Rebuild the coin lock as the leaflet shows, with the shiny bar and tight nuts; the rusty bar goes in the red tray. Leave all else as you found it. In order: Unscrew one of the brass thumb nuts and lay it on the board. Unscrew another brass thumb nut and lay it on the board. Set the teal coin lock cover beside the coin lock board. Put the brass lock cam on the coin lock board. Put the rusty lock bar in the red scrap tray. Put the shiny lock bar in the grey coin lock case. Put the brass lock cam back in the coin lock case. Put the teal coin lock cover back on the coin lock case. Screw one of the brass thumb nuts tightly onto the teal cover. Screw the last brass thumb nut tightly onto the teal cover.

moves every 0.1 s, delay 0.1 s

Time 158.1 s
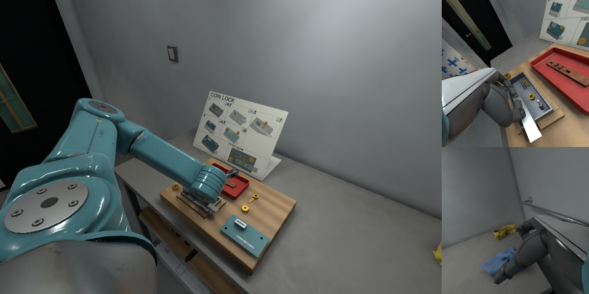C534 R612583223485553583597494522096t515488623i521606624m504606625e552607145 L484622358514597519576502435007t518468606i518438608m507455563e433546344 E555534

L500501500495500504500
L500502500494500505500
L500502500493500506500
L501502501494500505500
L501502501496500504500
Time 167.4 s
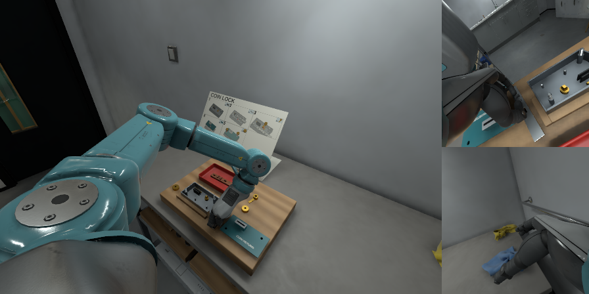C534 R612583224484553583597494522096t515488623i521606624m504606625e551608145 L501626343491599510560497580012t518472607i518436608m507455563e460550351 E555534

L499488503486499493500t499501500i499498500m500502507
L500493501492500496500m500502507
L500498500m500500506
hold
Lm500500503
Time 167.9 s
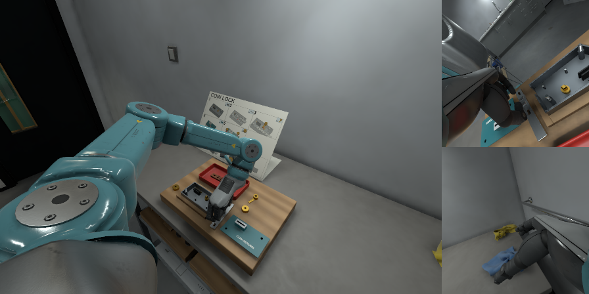C534 R612583224484553583597494522096t515488623i521606624m504606625e551608145 L501623343498600497560503580013t517473607i517434608m507456572e457550350 E555534

hold
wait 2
L500506500500498500500
L499511500500497500500
L499512500
L500509500500499500500
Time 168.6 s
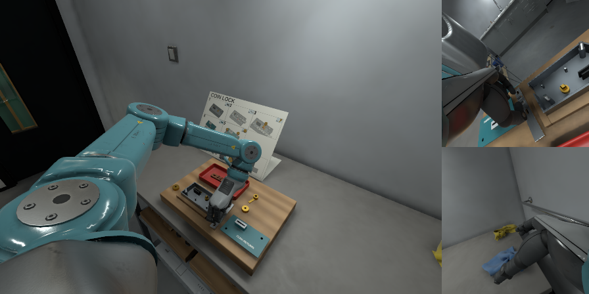C534 R612583224484553583597494522096t515488623i521606624m504606625e551608145 L501626343498600497558503582012t517473607i517434608m507457574e457551350 E555534

L500508500
L500507500
L500505499
hold
L500502500
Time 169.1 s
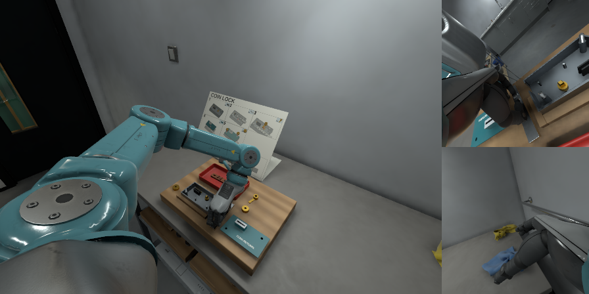C534 R612583224485553583597493522096t515488623i521606624m504606625e551608145 L501629344498600497557503582012t517472606i517434608m507457574e458552350 E555534

Lt500499501
hold
Lt500495500i500505500
hold
Li501505500
Li500499500
Lt500501499i500502499
Lt501497498i501506497m500500498
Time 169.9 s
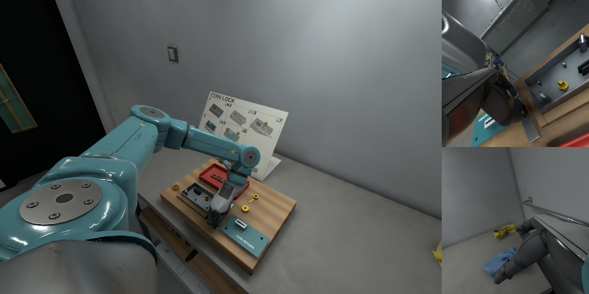C534 R612583224484553583597494522096t515488623i521606624m504606625e551608145 L501629344498600497557503582006t517468606i518437607m507457574e458552350 E555534

Lt501493497i502509496m500500497
Li502509496m500500497
Lt501491497i502510496m500500497
Lm500500497
Lm500500497
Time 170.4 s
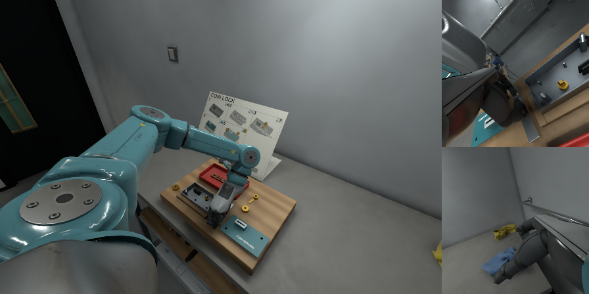C534 R612583224485553583597493522096t515488623i521606624m504606625e551608145 L501629343498600497557503582006t518468606i519438608m507457569e458552350 E555534

Lm500500497
hold
L499501500m500500497
L499498500
L499494500
L500490500i501510495m500499498
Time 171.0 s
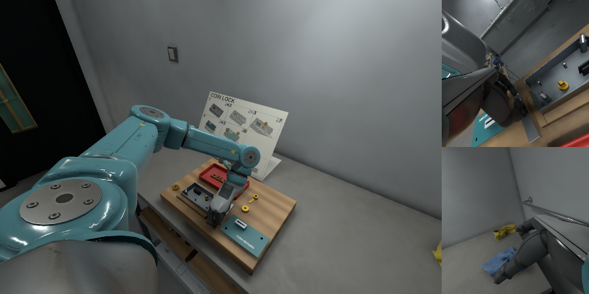C534 R612583224484553583597494522096t515488623i521606624m504606625e551608145 L501628343498600497557503582006t518468606i519438608m507457565e457551350 E555534

L500489500
L500489500
L500489500
L501489500
L500491500
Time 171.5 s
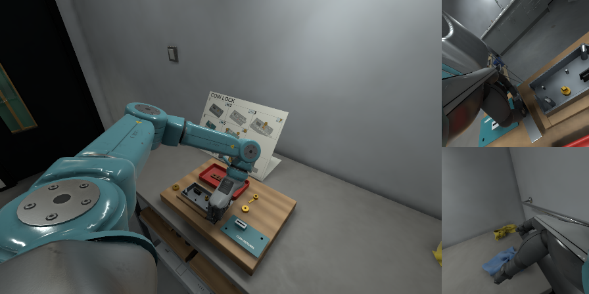C534 R612583224485553583597493522096t515488623i521606624m504606625e551608145 L501623343498600497557503582007t518469607i519439608m507456563e456549350 E555534

L500495500
hold
hold
L500495501500501500500
L499491501500503500500
